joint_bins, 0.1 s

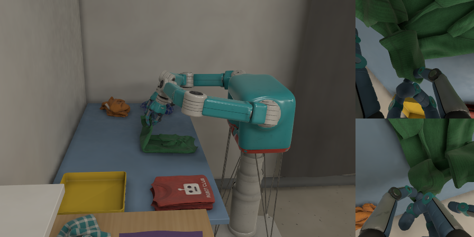R joints 78 37 -53 94 63 -95 40, 557 -113 145, 38 4 -92, 83 42 36, 0, tips 0 -4 120, -17 0 79, 0 10 124, -98 0 106. L joints 99 29 -78 83 -103 83 -79, 551 31 144, 37 4 -93, -84 -42 -35, 1, tips 0 5 121, 99 0 106, 0 -10 124, 17 0 79. Torso joints 353. Base. Camera 485 1496 786, -4 -92 -38, -100 3 4

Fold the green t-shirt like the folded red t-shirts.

128 128 128 127 128 128 128 0 128 128 128 128 128 128 128 128 128 128 128 128 128 128 128 127 128 128 128 0 128 128 128 128 128 128 128 128 128 128 128 128 128 109 128 128
